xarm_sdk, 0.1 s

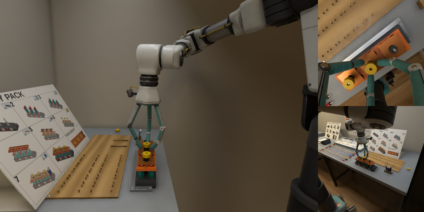R 397 -254 96, 0 0 -100, -92 -39 0, 32, tips 0 -22 199, 19 11 200, -19 11 199. Base. Camera 404 304 351, -8 -98 -21, -100 7 5
arm.set_servo_cartesian([396.8, -254.1, 95.8, -180.0, 0.0, -67.3])
arm.set_gripper_position(154)
arm.move_thumb(0.0, -22.4, 199.4)
arm.move_index(18.9, 11.1, 199.9)
arm.move_middle(-19.5, 10.9, 199.3)
base.move(0.0, 0.0, 0.0)

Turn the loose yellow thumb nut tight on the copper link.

arm.set_servo_cartesian([397.6, -253.9, 95.7, -179.8, -0.1, -36.1])
arm.move_thumb(0.0, -22.1, 199.4)
arm.move_index(18.8, 11.0, 199.9)
arm.move_middle(-19.2, 10.8, 199.2)
base.move(0.1, 0.0, 0.0)
